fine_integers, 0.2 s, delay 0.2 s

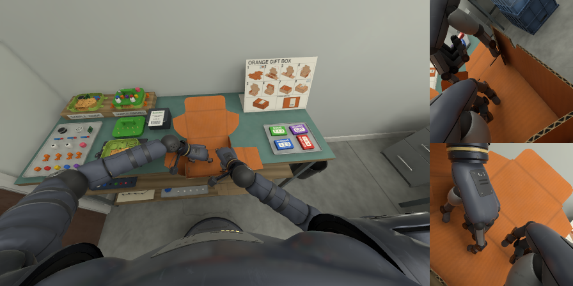R 428 -65 59, 27 7 -96, 93 24 28, 49, tips 16 3 124, 15 90 125, 6 44 75, -10 40 66, -22 39 60. L 456 26 12, 18 -2 -98, 11 99 0, 43, tips 15 -7 119, 15 -86 120, 6 -44 74, -10 -40 66, -22 -39 59. Base. Head -6 56. Camera 119 -7 669, 56 -6 -83, -10 -99 0
42836,-6549,5860,18089,23333,3269,4918,1593,291,12431,1482,9041,12544,602,4376,7458,-982,4014,6615,-2160,3933,5951,45561,2617,1241,1645,29564,-222,4275,1511,-721,11865,1506,-8636,11979,612,-4356,7415,-995,-4009,6574,-2154,-3903,5950,0,0,0,-1049,9758

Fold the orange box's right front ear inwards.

42941,-6559,5749,18104,23341,3257,5010,1487,165,12444,1488,8997,12544,604,4377,7469,-986,4024,6576,-2141,3933,5955,45491,2753,442,1664,29629,55,4363,1558,-746,11870,1604,-8958,12076,612,-4358,7465,-997,-4010,6581,-2107,-3899,5983,2,-1,-1,-1055,9755
